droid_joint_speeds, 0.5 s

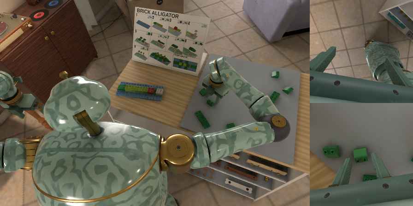R joints 114 79 -89 112 -125 111 43, 502 -410 54, 1 0 -100, -72 -69 -1, 45. L joints 55 126 -9 140 162 -101 65, 335 353 197, 0 0 -100, 0 -100 0, 110. Torso joints 104. Base. Camera -67 -242 857, 56 11 -82, 5 -99 -11

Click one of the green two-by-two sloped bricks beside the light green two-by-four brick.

[-0.11, -0.01, -0.02, -0.01, 0.01, -0.15, 0.10, 0.59, 0.00, 0.00, 0.00, 0.00, 0.00, 0.00, 0.00, 0.00, 0.000, 0.000, 0.000, 0.000]
